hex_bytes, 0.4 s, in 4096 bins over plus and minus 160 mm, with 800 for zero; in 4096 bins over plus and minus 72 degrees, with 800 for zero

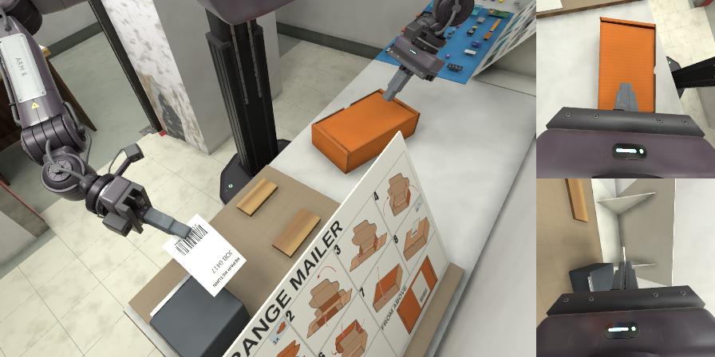R -192 446 271, 87 32 -36, 26 -94 -22, 0. L 232 505 649, -50 85 -18, -47 -9 88, 0. Base. Camera 627, -9 77 64, 99 11 0

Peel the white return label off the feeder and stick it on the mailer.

CD27D09A58028087F9FF9800800800800800800FF2800800800
